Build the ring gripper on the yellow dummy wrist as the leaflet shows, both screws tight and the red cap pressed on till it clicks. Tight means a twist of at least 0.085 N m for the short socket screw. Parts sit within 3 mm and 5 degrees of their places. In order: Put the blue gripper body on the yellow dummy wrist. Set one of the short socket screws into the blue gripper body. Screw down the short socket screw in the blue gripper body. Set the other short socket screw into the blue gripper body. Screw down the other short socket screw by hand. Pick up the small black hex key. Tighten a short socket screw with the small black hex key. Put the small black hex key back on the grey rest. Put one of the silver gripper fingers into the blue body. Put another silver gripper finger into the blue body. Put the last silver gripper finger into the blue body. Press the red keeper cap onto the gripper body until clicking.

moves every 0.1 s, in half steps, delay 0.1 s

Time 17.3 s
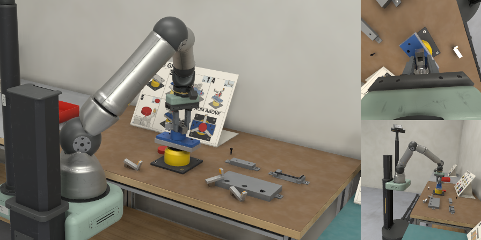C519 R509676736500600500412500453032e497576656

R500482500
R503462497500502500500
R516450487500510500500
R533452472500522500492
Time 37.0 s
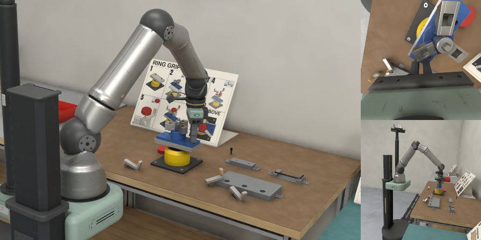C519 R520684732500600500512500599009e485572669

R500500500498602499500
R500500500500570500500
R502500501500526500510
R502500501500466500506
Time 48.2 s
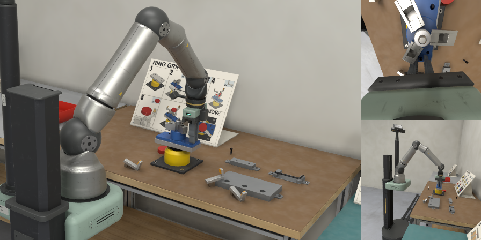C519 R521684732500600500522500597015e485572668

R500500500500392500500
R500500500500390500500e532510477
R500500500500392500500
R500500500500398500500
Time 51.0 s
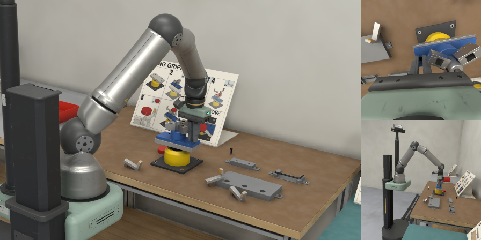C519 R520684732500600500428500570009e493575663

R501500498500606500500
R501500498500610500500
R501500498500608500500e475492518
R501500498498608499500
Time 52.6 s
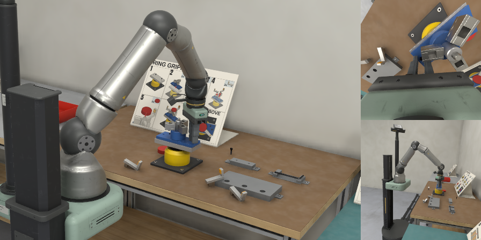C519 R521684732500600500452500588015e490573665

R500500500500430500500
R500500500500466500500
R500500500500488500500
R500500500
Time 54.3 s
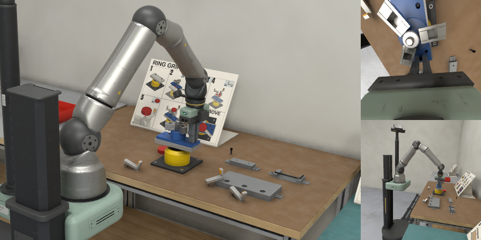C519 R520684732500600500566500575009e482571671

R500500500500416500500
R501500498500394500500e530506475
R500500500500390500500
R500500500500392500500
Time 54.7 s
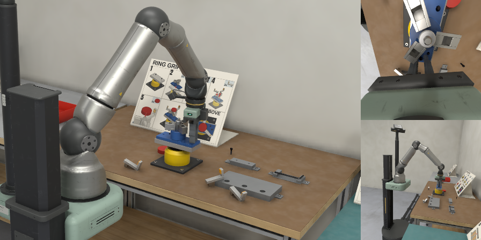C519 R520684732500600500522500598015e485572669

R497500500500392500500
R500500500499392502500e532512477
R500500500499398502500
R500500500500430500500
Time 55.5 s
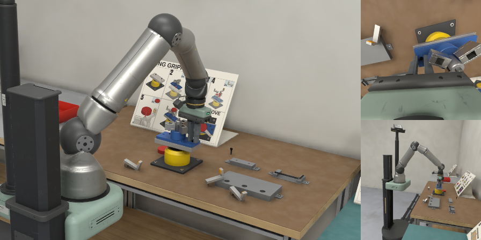C519 R521684732500600500435500576015e491574664

R500500500500608500500
R500500500500608500500
R501500498500608500500
R501500498500608500500
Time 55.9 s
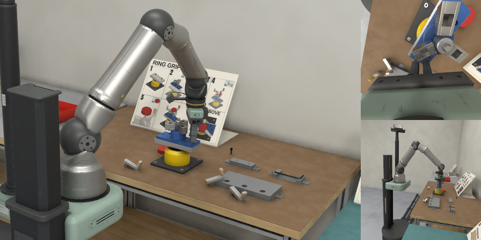C519 R520684732500600500512500599009e485572669

R501500498498602499500e479496516
R502500501498570499500
R502500501500528500510
R502500501500466500506
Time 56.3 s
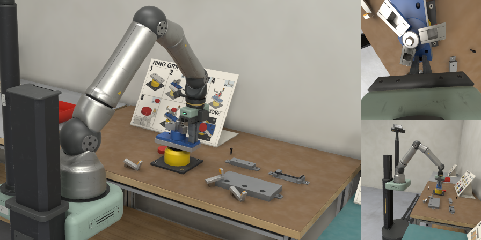C519 R520684732500600500566500575009e482571671

R500500500500416500500
R500500500501394498500
R500500500500390500500
R500500500500392500500e532510477
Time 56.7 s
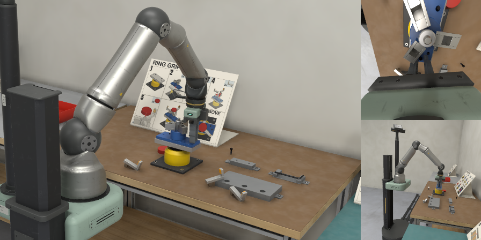C519 R521684732500600500522500598015e485572669

R500500500500392500500
R500500497500392500500
R500500500500398500500
R500500500500430500500
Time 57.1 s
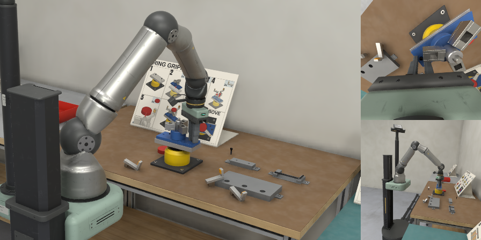C519 R520684732500600500435500576015e493574663

R500500500500474500485
R499500502500534500500
R500500500500584500500e483492515
R501500498500606500500
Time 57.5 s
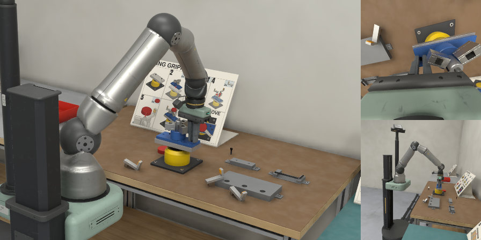C519 R520684732500600500434500575009e491574664

R501500498500610500500
R501500498500610500500
R501500498500608500500
R501500498500608500500e478496518
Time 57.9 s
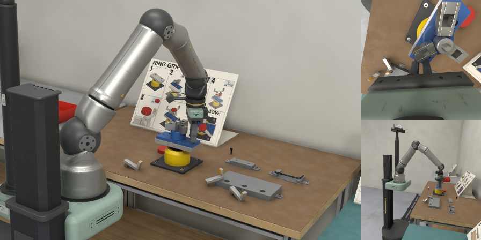C519 R520684732500600500501500600009e487572667

R503500500498602499500
R503500500498570499500
R503500500500528500510
R503500500500466500506
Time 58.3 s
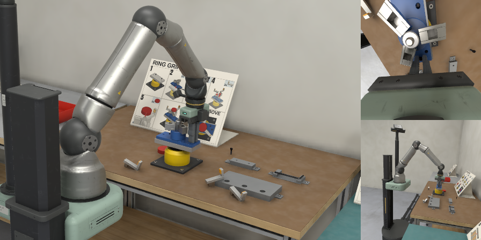C519 R520684732500600500566500575009e482571671

R499500502500414500500
R499500502500394500500
R500500500500392500500e530508475
R500500500500392500500
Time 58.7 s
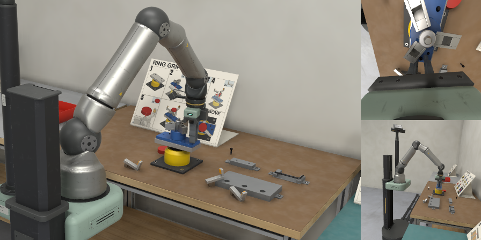C519 R521684732500600500512500599015e487572667

R501500498500392500500
R500500500500392500500
R500500500500398500500
R500500500500430500500e524510483
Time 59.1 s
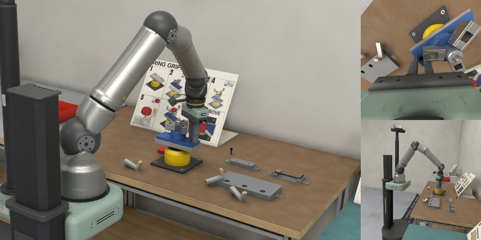C519 R521684732500600500435500576015e492574663

R500500500500474500485
R500500500500534500500
R501502498500584500500
R501502498500606500500
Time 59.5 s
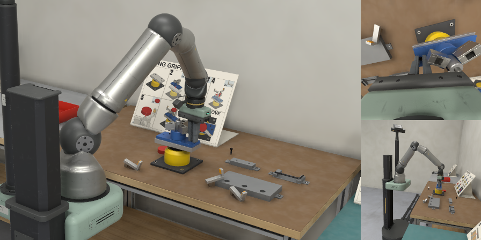C519 R520684732500600500434500575008e491574664

R501502498500610500500
R501502498500610500500e477492520
R501502498500610500500
R501502498500608500500
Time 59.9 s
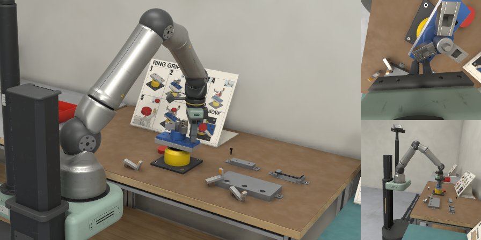C519 R520684732500600500501500600008e487572667

R500502500500602500500
R500502500500570500500
R502500501498526499510
R502500501498466499507
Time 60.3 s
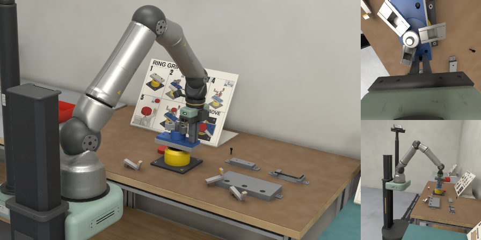C519 R520684732500600501566500575008e482571671

R500502500500416500500e525508482
R500500500500394500500
R501498498500390500500
R499500502500392500500
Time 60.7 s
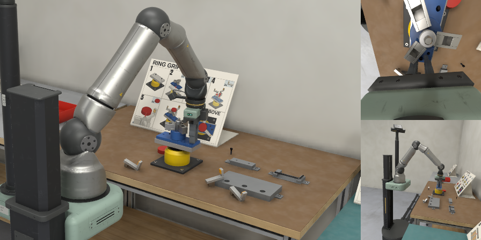C519 R521684732500600500512500599015e486572667

R500502500499392502500e533512478
R500500500499392502500
R500498500500398500500
R500500500500430500500
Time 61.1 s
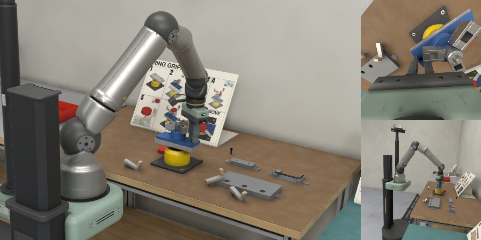C519 R521684732500600500443500582015e492574664

R500500500500466500500
hold
R500500500500498500500
hold
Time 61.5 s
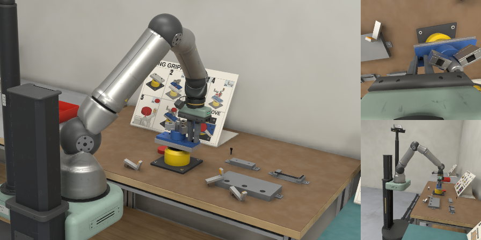C519 R520684732500600500418500558015e494575662

hold
R500500500500546500485
R500500500500592500500e479490514
R501500498500608500500
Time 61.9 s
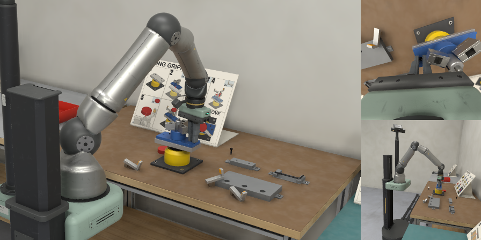C519 R520684732500600500434500575009e493574663

R501500498500610500500
R501500498500610500500
R503500500500608500500
R503500500498608499500e477494520
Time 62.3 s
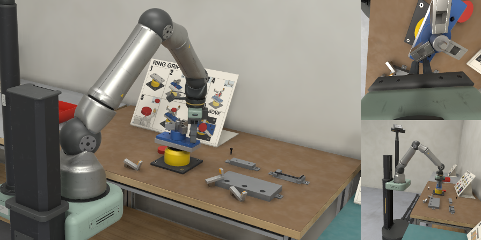C519 R520684732499600500522500598009e485572669

R503500500498602499500
R503500500500570500500
R503500500501534498500
R503500500500512497500
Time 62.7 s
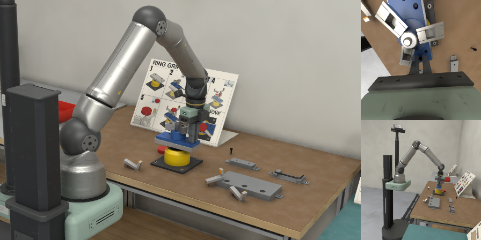C519 R520684732499600500569500572009e482571671

hold
hold
R503500500500498500510
R503500500500498500506
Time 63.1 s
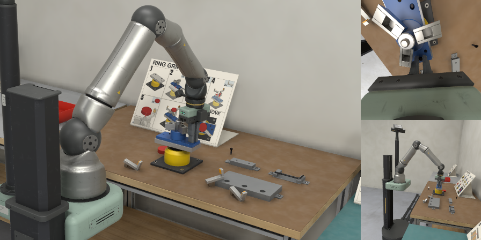C519 R520684732500600500570500571009e481571672

hold
hold
hold
R499500502500500500500
hold
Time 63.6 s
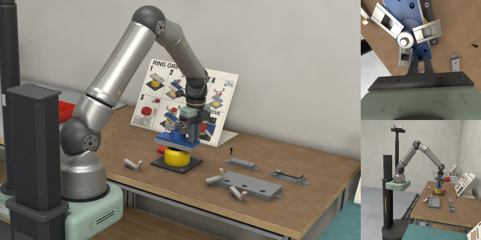C519 R521684732500600500570500572015e482571672

R500500500
hold
R500496500
R500482500
R502462501500498500500
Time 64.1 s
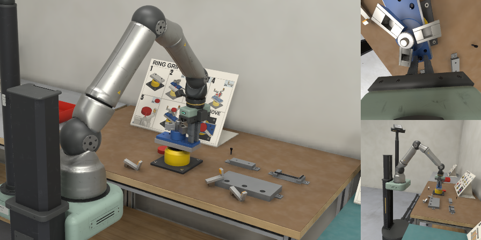C519 R521684732500600500570500571015e481570671

R509444508500488500500
R521438519500476500509
R536462534500456500500
R552496547500440500500
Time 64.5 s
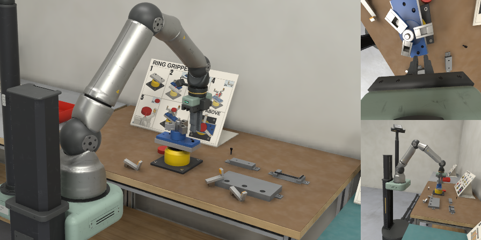C519 R524672735500600500559500580024e481570670

R558520552500434500500e563556527
R557532551500434500500
R557538551500434500500
R555542552500434500500
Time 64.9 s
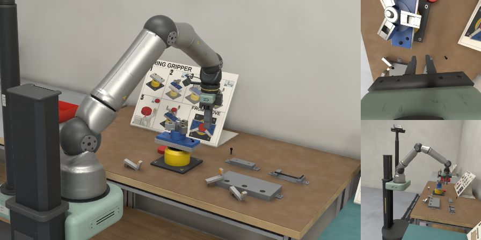C519 R536676746500600500513500599024e495584677

R557544551501434498500
R555544552501434498500
R554544551501434498500
R552540550501438498500
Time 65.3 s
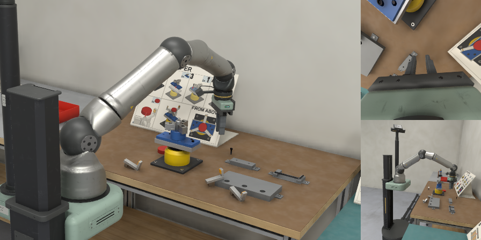C519 R549686758500600500463500593024e504603686

R545534539500448500500
R533528532500460500500
R521518522501472498500
R513508513501484498500
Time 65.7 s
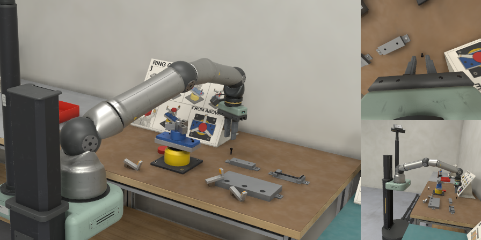C519 R557692766499600499435500576024e506617693

R508504506501492498500
R505504504500496500500
R502502501500498500500
hold
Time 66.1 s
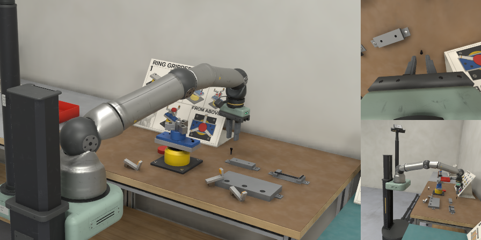C519 R559694767500600500428500570024e506622695

hold
hold
hold
R499514502
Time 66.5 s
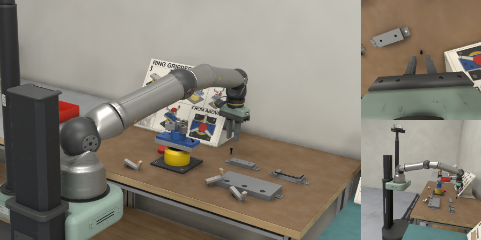C519 R559694767500600500428500570024e506622695

R500530503
R500540503
R500540500
R501530498
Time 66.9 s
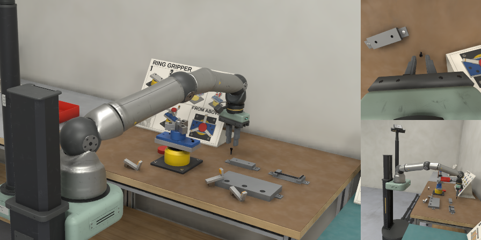C519 R559700768500600500428500569024e507625696

R501518498
R500510500
R500506500
hold
